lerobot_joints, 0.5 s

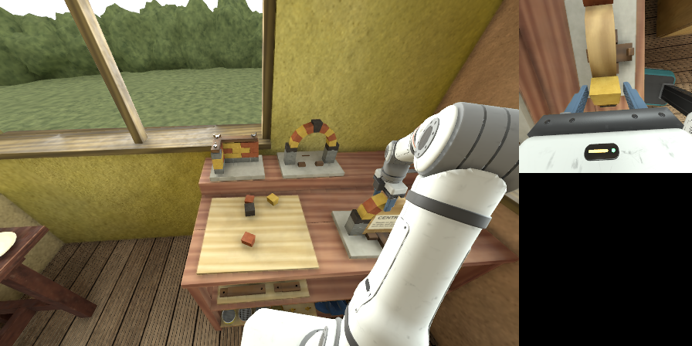R joints 24 24 102 -10 50 -117, 542 -243 225, 3 -16 -99, -99 -16 0, 65. Torso joints 531. Base. Head 8 39. Camera 8 161 753, 77 10 -63, 13 -99 0
{"j1.pos": 23.6, "j2.pos": 23.9, "j3.pos": 101.9, "j4.pos": -10.2, "j5.pos": 49.5, "j6.pos": -116.6, "grip.pos": 59, "t1.pos": 531.0, "forward.pos": 0.0, "left.pos": 0.0, "turn_left.pos": 0.0, "pan.pos": 7.7, "tilt.pos": 39.4}

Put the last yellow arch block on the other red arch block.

{"j1.pos": 22.4, "j2.pos": 21.0, "j3.pos": 100.5, "j4.pos": -9.6, "j5.pos": 53.4, "j6.pos": -117.5, "grip.pos": 59, "t1.pos": 531.0, "forward.pos": 0.2, "left.pos": 0.0, "turn_left.pos": 0.0, "pan.pos": 7.7, "tilt.pos": 39.4}
